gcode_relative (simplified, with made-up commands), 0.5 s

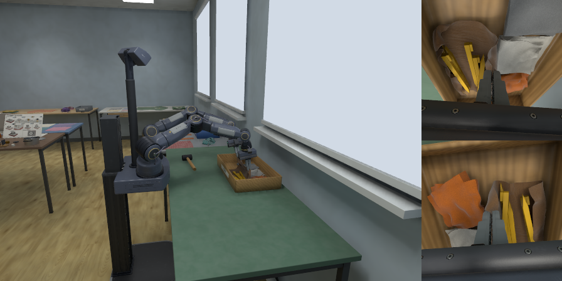R 673 -136 114, 15 0 -99, -99 0 -15, 2. L 671 82 130, 14 -43 -89, 99 1 15, 2. Base. Camera 144 -1588 688, 19 95 -25, 98 -19 0

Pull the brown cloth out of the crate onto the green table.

T1 G91 G1 X1.8 Y-1.1 Z21.3 A2.4 B-1.0 C0.5 S0.0
T2 G91 G1 X1.8 Y-0.6 Z17.9 A-0.1 B-0.8 C0.1 S1.7
